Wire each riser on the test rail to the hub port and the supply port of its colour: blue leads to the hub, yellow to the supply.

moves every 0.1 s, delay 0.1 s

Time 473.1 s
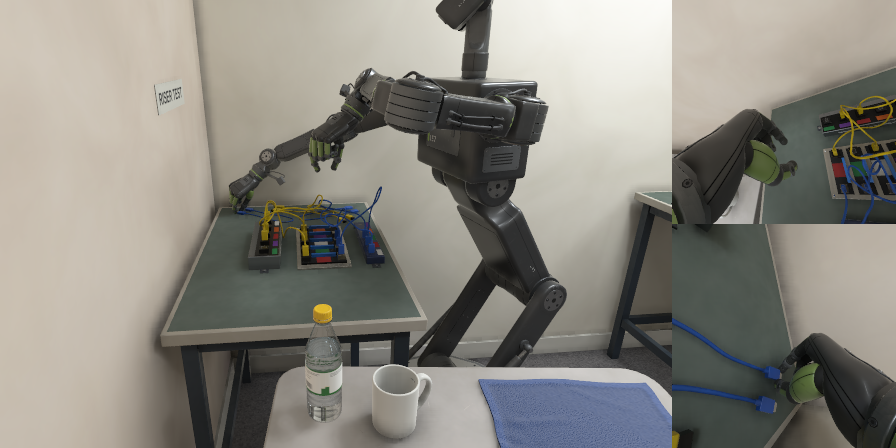C520 R408635647469592526432498426002t513535624i516560626m506544567r491540559l479539553e506561650 L492566527494600508590502543016t515475624i515431625m506457574r490459566l479461559e534522459

R504502500t500499500i500501500r500500502l500500501
Rt500497500i500502500
Rt500495500i499504500l500500501
Rt501491500i499508500m500500502r500500502l500500502
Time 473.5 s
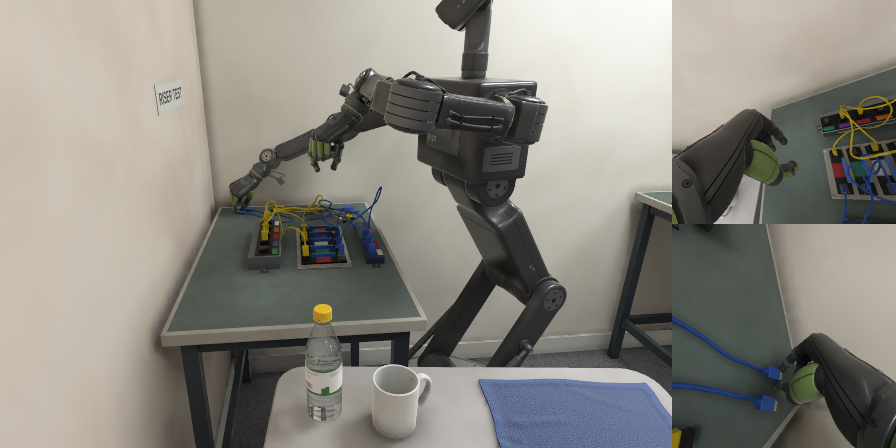C520 R409635648469592526432498426006t513532624i515562626m506544569r491540561l479539554e507560651 L492566527494600508590502543016t515475624i515431625m506457574r490459566l479461559e534522459

Rt502490500i500509499r499501503
Rt503490501i500509500m500500502r499501503l500500502
Ri500506500m500500502r500500502l500500502
Rt503495501i499502500m500500503r500500503l500500503
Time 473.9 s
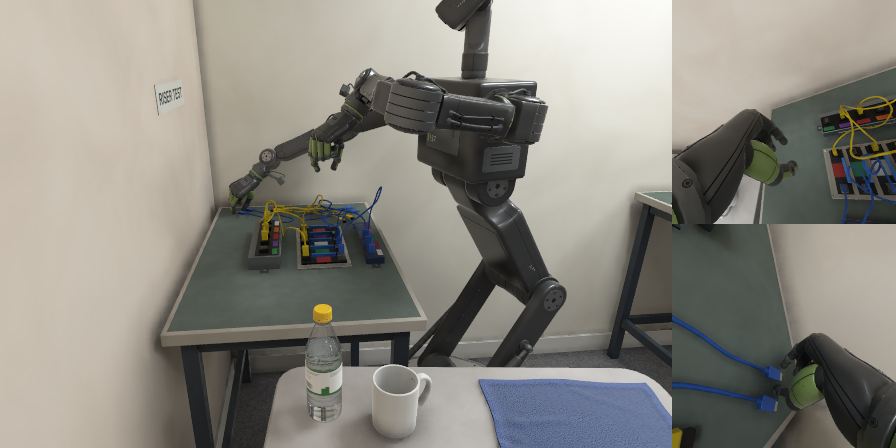C520 R409635647470592526433499426016t513526623i515571625m506544572r490541564l479539557e507560650 L492566527494600508590502543016t515475624i515431625m506457574r490459566l479461559e535522459

Rt503503500i500497500r500500502
Rt503509499i501491499m500500499r500500499l501501499
R503500499t504512498i502487498m500500497r500500497
R504498497m500500497l501501497
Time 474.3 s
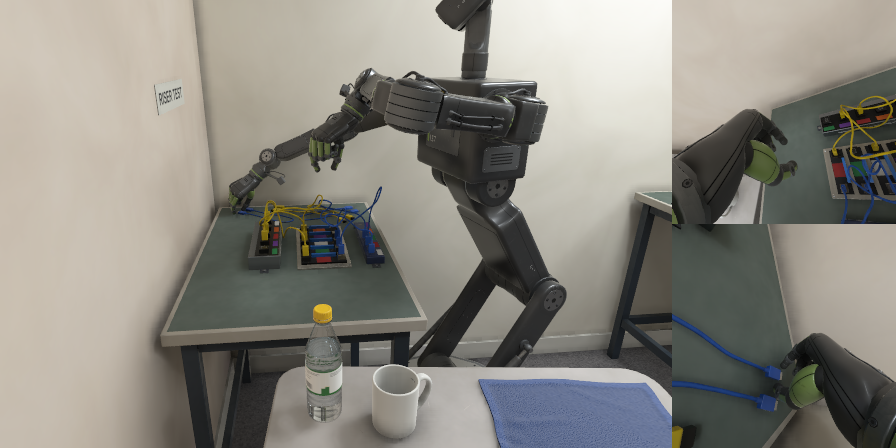C520 R409636648470592526433499426006t514533623i516564624m506544572r490540564l479540557e507560651 L492566527494600508590502543016t515475624i515431625m506457574r490459566l479461559e535522459

R505497497t502504499m500500497r500500497
R505498497t500497502i499503501m500500497r500500497l500500498
R504500497t500495502i499505501m500500497l500500498
Rm500501500r500501500l500500499
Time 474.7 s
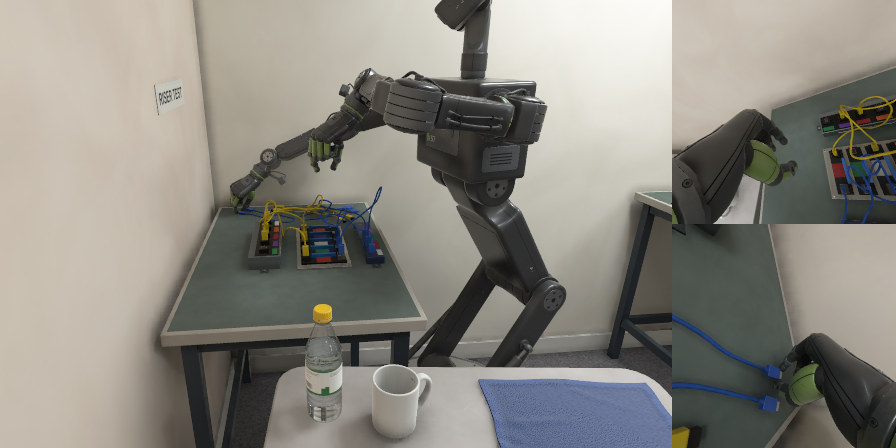C520 R410635647470592526433499426005t514534623i516565625m506544568r490540561l479540555e508559652 L492566527495600508590502543016t515475624i515431625m506457574r490459566l479461559e535522459

R503500499t501493501m500500502r500500502l500500502
Rt502500500i500498500m500500503
Rt502505499i501493499
Rt502510498i501488498m500500498r500501498l500500499
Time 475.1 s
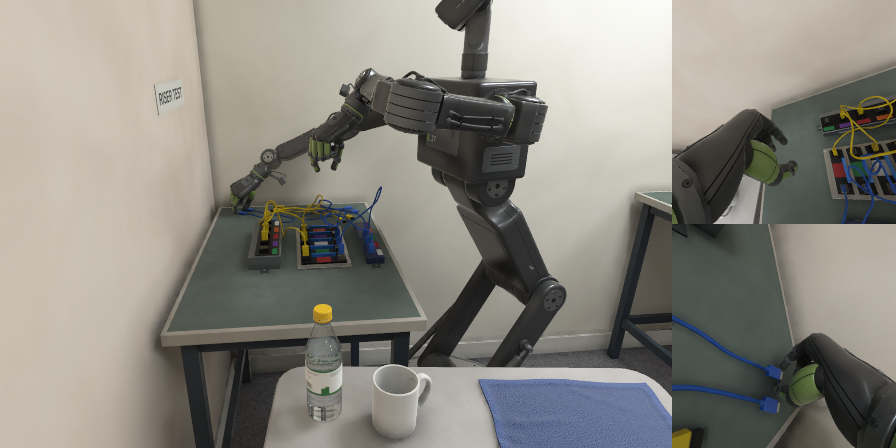C520 R410635647470592526433499426006t514533623i516565625m507544570r490540563l479540556e508559653 L492566527494600508590502543016t515475624i515431625m506457574r490459566l479461559e535522459

Rt502510497i501489497m500500497r500500497l500501498
Rt502509497i501491497m500500497r500500497l501501498
Ri502491497m500500497r500500497l501501498
Rt502509498m500500497l500501498
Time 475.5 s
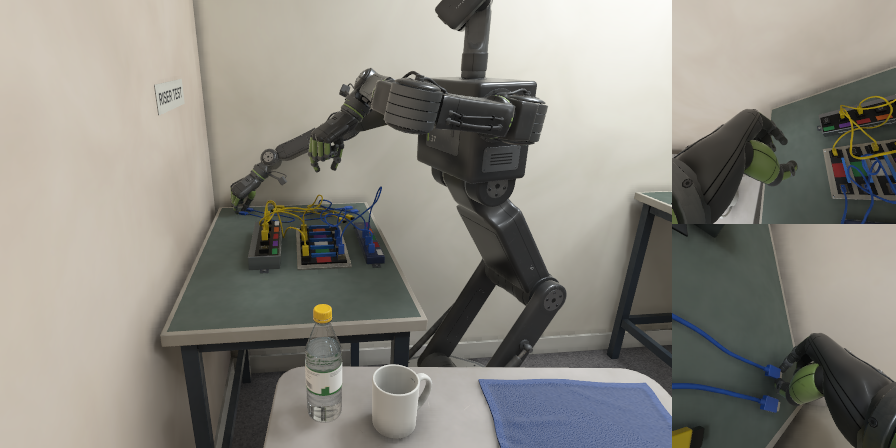C520 R410636647470592526433499426002t514536623i516561624m507544566r490541559l479541554e508559653 L492566527495600508590502543016t515475624i515431625m506457574r490459566l479461559e535522459

Rm500500497r500501498l500500498
Rm500501498r499501498l500500498
hold
R502498499
R502496499t501506498i501493498r500501499
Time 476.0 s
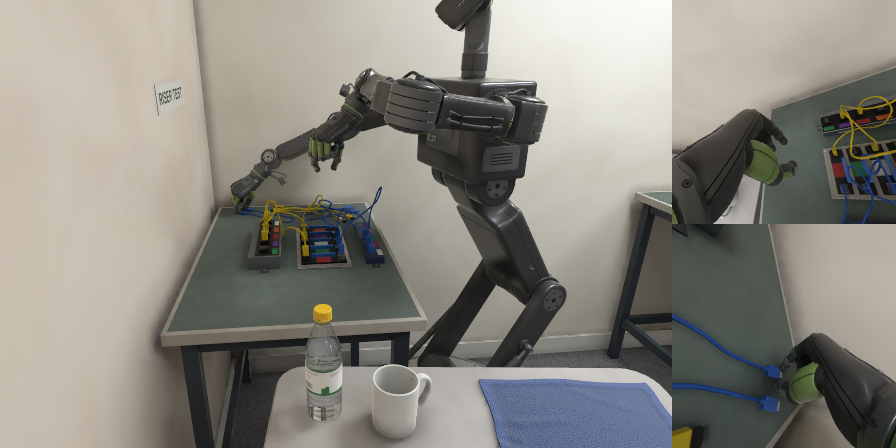C520 R410635647470592526432499426002t514536623i516562624m507545563r490542557l478541551e508559653 L492566527494600508590502543016t515475624i515431625m506457574r490459566l479461559e535522459

Rt500502499i500498499r500501500
R502496499t500499500i500501500r500500501
Rt500497500i500504500
Rt500495500i500505500
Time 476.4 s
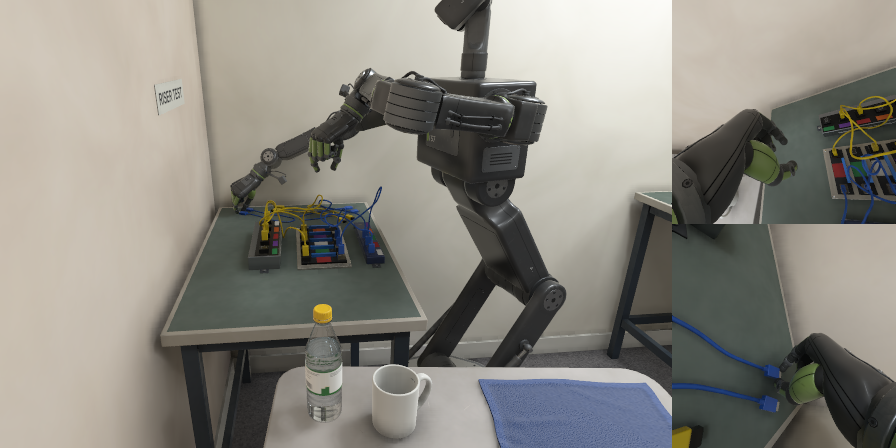C520 R410635647470592526433499426003t515535623i516562624m507545563r490542557l478541551e508558653 L492566527495600508590502543016t515475624i515431625m506457574r490459566l479461559e535522459

Rt500489501i499508501m500499505r500500503l500499504
Rt500490501i499505501m500498507r500499504l500499503
Ri499503501m500499507l501497504
Ri500501500m500500506r500498504l501499504
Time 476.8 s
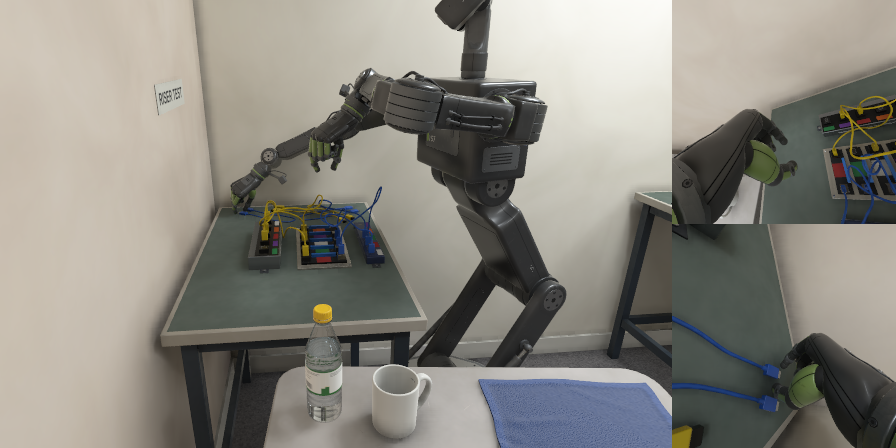C520 R410635647470592526433499426016t514525624i515570625m507543569r490541560l478540554e508558653 L492566527495600508590502543016t515475624i515431625m506457574r490459566l479461559e535522459

Rt501498500i500501500m500500502l501499504
Rm499500502r500499503
R504495498m499501502r500500502
R506493497l500500501
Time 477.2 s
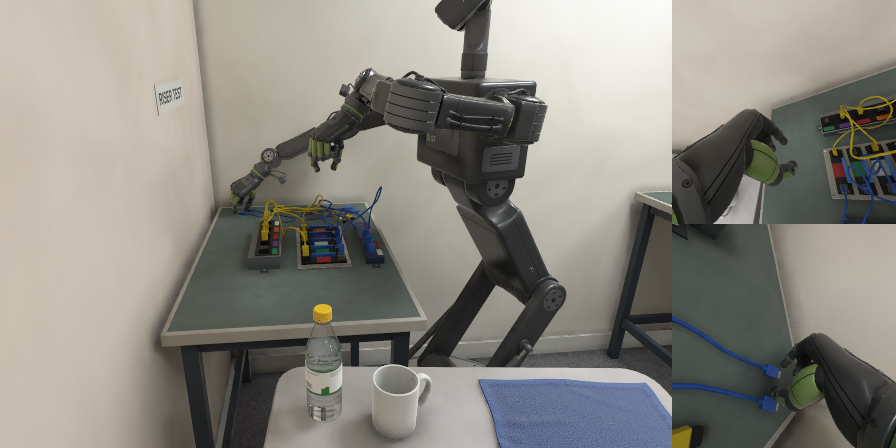C520 R411635647470592526433499426019t515523624i515571625m506543573r490539564l479539559e508558654 L492566527495600508590502543016t515475624i515431625m506457574r490459566l479461559e535522459

R507494497r500501501
R507496497
R505497497
R503497498
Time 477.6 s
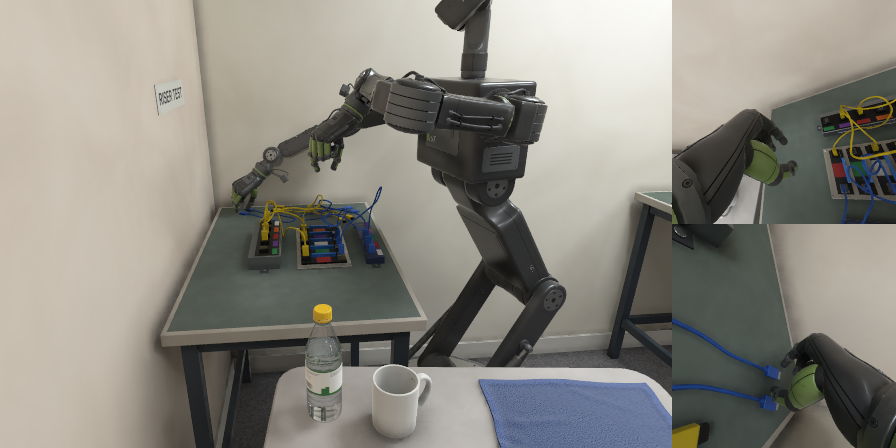C520 R413633646470592526433499426020t515522624i515572625m506544574r490540566l479539559e510556657 L492566527494600508590502543016t515475624i515431625m506457574r490459566l479461559e535522459

hold
hold
hold
R503498496500495500500t500502500i500498500
R503499494500491501500t500506499i500494499m500500498r500500499l500501499
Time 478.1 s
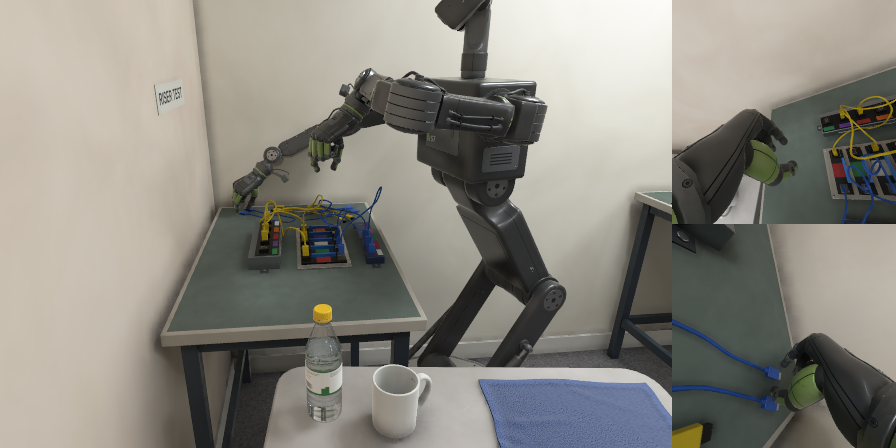C520 R413633645470592526433499426020t515523624i515572625m506544574r490540566l479539559e510556657 L492566527495600508590502543016t515475624i515431625m506457574r490459566l479461559e535522459

R503503494500492501500t500501500i500498500m501500500r500500501l500501500
R503505496500496500500t500505499i500494499m500500499r500500499l500500499
R502504498t500500501i500499500m500500501r500500501l501500500
R501502499t500505499i500495499m500500499r500500499l501500499
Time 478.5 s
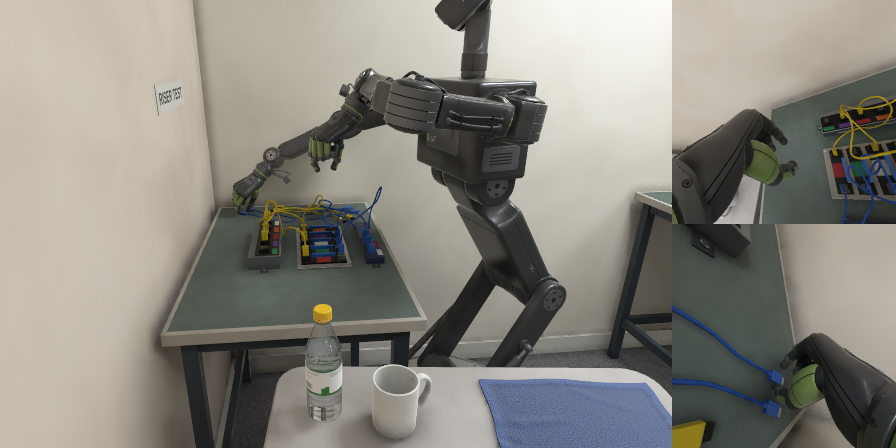C520 R413635644467592523440499420013t515527623i515566625m506544573r490540565l478539559e510559656 L492566527495600508590502543016t515475624i515431625m506457574r490459566l479461559e535522459

Rt500497501i500503501m500500501r500500501l500500501
Rt500496501
hold
Rt501502501i500495500
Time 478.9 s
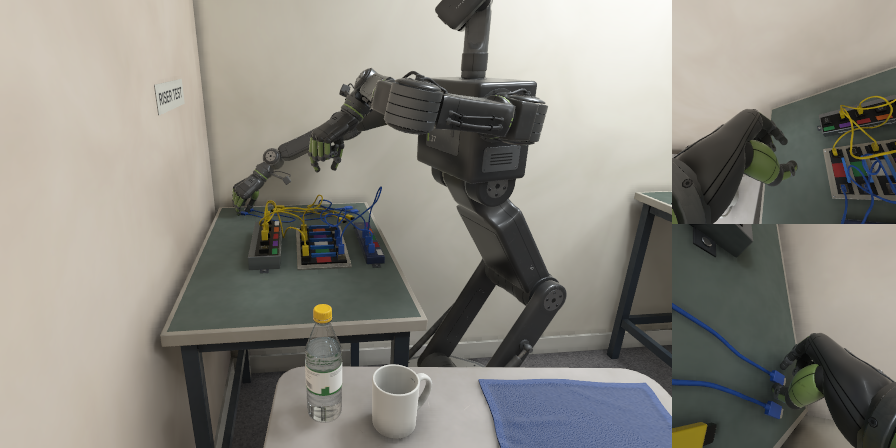C520 R413635643467592523440499420014t514527624i516569626m506544574r490540566l478539560e510559655 L492566527494600508590502543016t515475624i515431625m506457574r490459566l479461559e535522459

Rt501504501
Rt501505500i500494500
Rt501506500i500495500
Rt501506500i500495500
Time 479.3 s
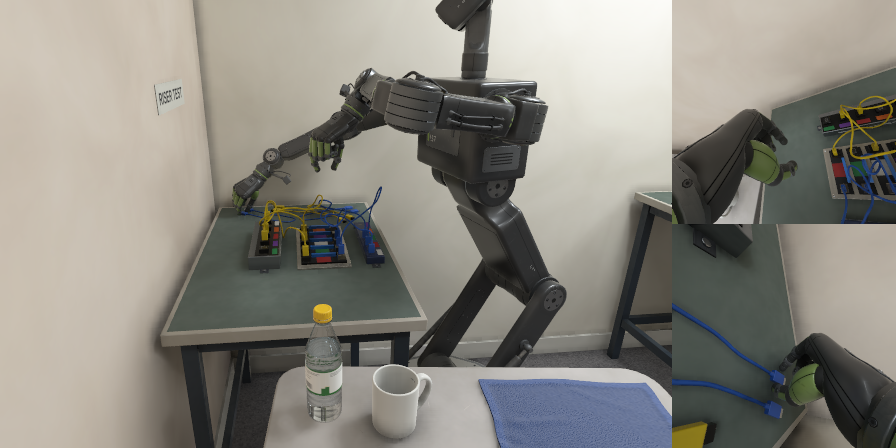C520 R413635644468592523440499420009t514529625i516563626m506544574r490540566l478539560e510559655 L492566527494600508590502543016t515475624i515431625m506457574r490459566l479461559e535522459

Rt501506500i500494500
Rt501504499i500496499
Rt502509497i501492497m500500498r500500498l501500498
Rt502514495i502488495m500500497r500500497
Rt503515495i502488495m500500497r500500497l501500497
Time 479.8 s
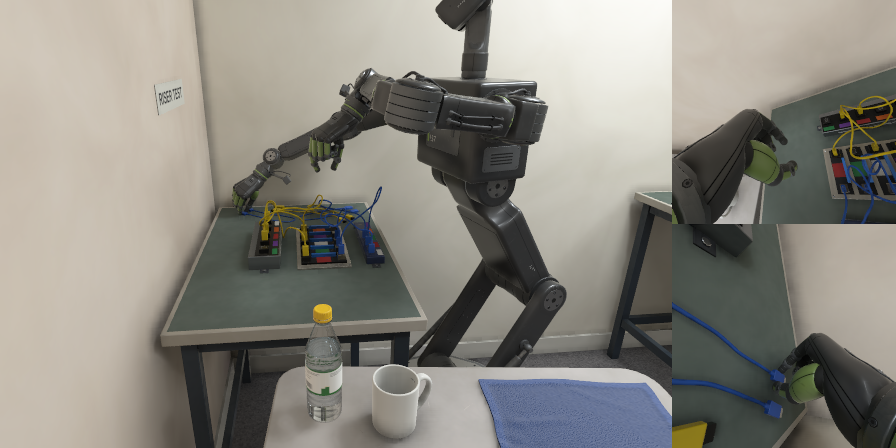C520 R413635644468592523440499420004t514532624i516559625m506544572r490540564l479539558e510559655 L492566527495600508590502543016t515475624i515431625m506457574r490459566l479461559e535522459

Ri502487496m500500497r500500497
Rm500500497r500500497l501500498
Rm500500497r500500497l500500498
Rm500500497r500500497l500500498
hold
R502497498501500500500m500500497r500501497l500501498
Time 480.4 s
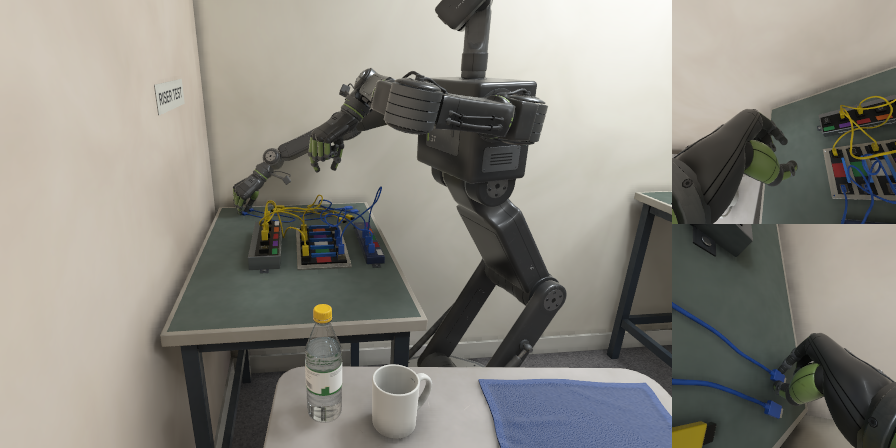C520 R413635644467592523440499420004t514532624i516559626m506544567r490540559l479539554e510559655 L492566527494600508590502543016t515475624i515431625m506457574r490459566l479461559e535522459

R502485495508499499500e496481504 L500500497501501500500
R501470493515499499500t502513497i502489496m500500497l500501498e493466506 L499501495502501501500
R501461491518499499500t501511497i502490496r499501499e493461504 L498502491504502502500
R502459490518499498500t501512497i502489496m500501498l500501499 L497503488506503502500
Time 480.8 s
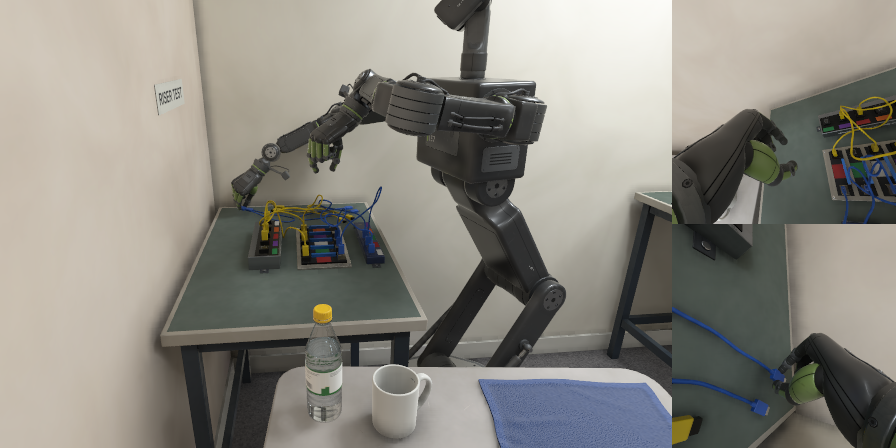C520 R413625642468586538442514420004t515532625i516559625m507544564r490541557l478541552e508547657 L491567525494599511591501542016t515475624i515431625m506457574r490459566l479461559e536524456

R503458491519499498500t501514496i502487496r500501499l500501499 L496505486507504502500
R502456492519499498500r500501499 L494505485508504503500
R501454492519499498500r500502499 L493505485508504503500
R501451491518499497500i502486495 L494505485508504503500
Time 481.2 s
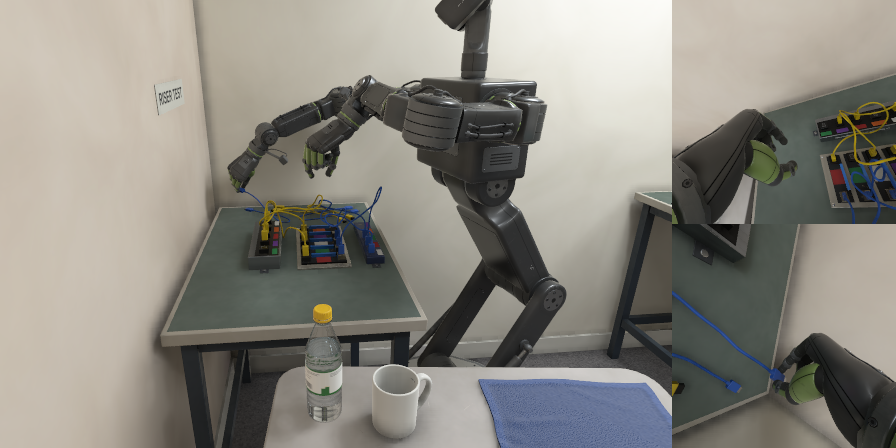C520 R413606639469573560444537426004t515533625i516560626m507545563r490543556l478542551e506537657 L488569520491597522593500537016t515475624i515431625m506457574r490459566l479461559e543529446

R502449491515500496500 L494505486507504503500
R503447491512500496500 L495504487506504502500
R505445494506501496500e495478492 L497502490505502502500
R505444496500503495500e498477493 L499501494503501501500
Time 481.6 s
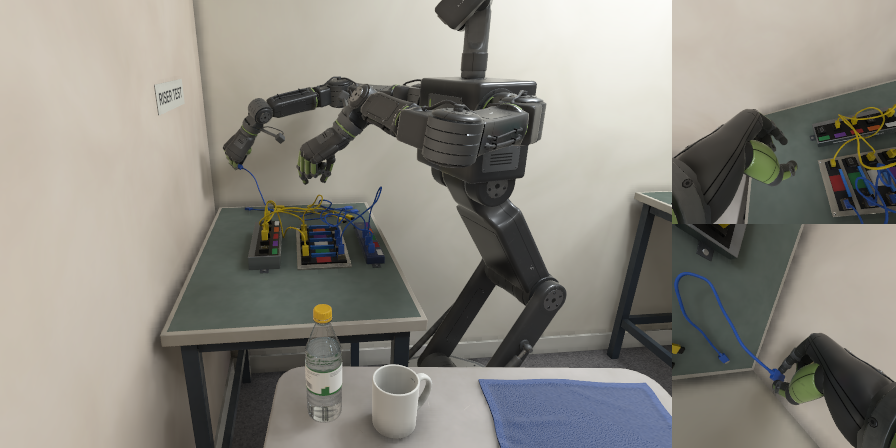C520 R414584637473564572446552434004t515533625i516559626m507545563r490543556l478542551e504529654 L485571515490594531595500532016t515475624i515431625m506457574r490459566l479461559e550534440

R506443498492505494500t500510497i501490497e500480495
R508443499485505494500t500507498i501494498m500500501r500500501e500484497
R510443500480506495500i501493498r500499501l501500501e503485500
R511444500477508496500m500499502r500499502e502484499 L501499499
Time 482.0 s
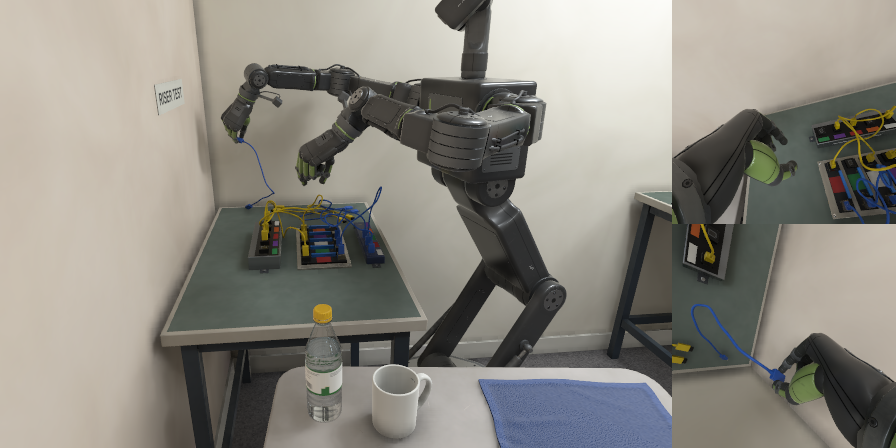C520 R417560636484578560444543429002t515534624i516558625m507545563r490543556l478542551e505521653 L485572514490594532595500531016t515475624i515431625m506457574r490459566l479461559e551535439

R513443499476509496500t501505499e503483498
R514443497476509497500t501503499i501498499l500499501
R515445495479508500500t500499502i500501502m500499510r500498508l500497508
R515446493482508501500t500500502r500498508
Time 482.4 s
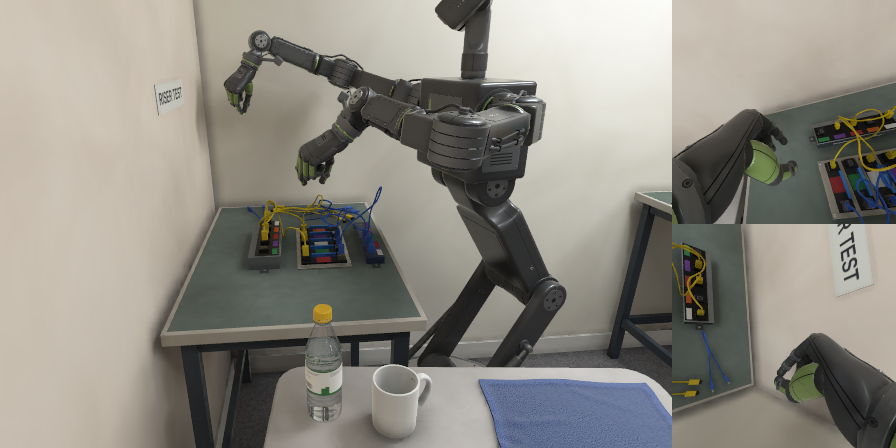C520 R423538634492595531436519426000t515539623i517553624m507543567r490541560l479540554e507514654 L485571514490594532595500531016t515475624i515431625m506457574r490459566l479461559e551535439

R515446492486508502500t500501501i500499501
R515447490489507503500t500505500i500496500
R513456490492506504500t500505498i500494498m499500500l500501500e506484499
R508476494t501510496i502489496m500500497r500500498l501501498
